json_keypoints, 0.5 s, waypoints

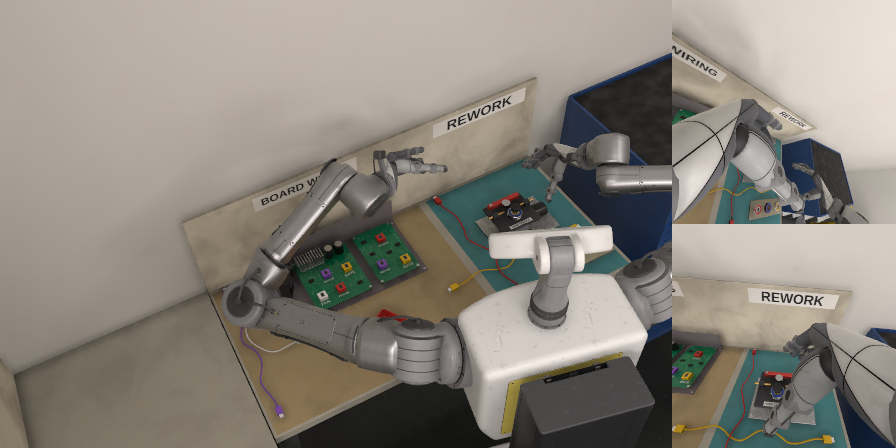R 586 -237 251, 0 50 -86, 100 0 0, 104, tips 9 -10 133, 25 112 135, 7 113 135, -11 113 131. L 548 62 462, 10 -98 -16, -90 -16 40, 78, tips 9 10 133, 18 -112 135, 5 -56 106, -12 -55 111. Base. Camera -628 442 1690, 65 -8 -76, -23 -97 -10
{"right": {"points": [585.5, -297.5, 354.9, 523.8, -237.0, 251.1, 647.5, -237.2, 251.2], "thumb": [8.8, -10.0, 133.1], "index": [24.9, 112.3, 134.9], "middle": [6.5, 112.7, 135.3], "ring": [-11.4, 113.1, 131.3]}, "left": {"points": [536.0, 180.3, 481.1, 503.9, 54.8, 482.1, 592.1, 70.0, 442.5], "thumb": [8.7, 10.1, 133.0], "index": [18.2, -111.8, 134.6], "middle": [5.1, -56.3, 106.5], "ring": [-12.3, -54.6, 110.8]}, "base": [0.0, 0.0, 0.000]}

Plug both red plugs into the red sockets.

{"right": {"points": [585.5, -297.5, 354.8, 523.9, -236.9, 251.0, 647.6, -237.1, 251.1], "thumb": [8.8, -9.9, 133.1]}, "left": {"points": [536.3, 180.6, 481.0, 506.4, 55.4, 481.0, 590.1, 70.0, 443.4], "thumb": [8.8, 9.9, 133.1], "index": [17.4, -112.5, 134.8], "middle": [6.4, -47.5, 80.8], "ring": [-10.4, -43.0, 71.0]}, "base": [-0.1, -0.1, 0.000]}
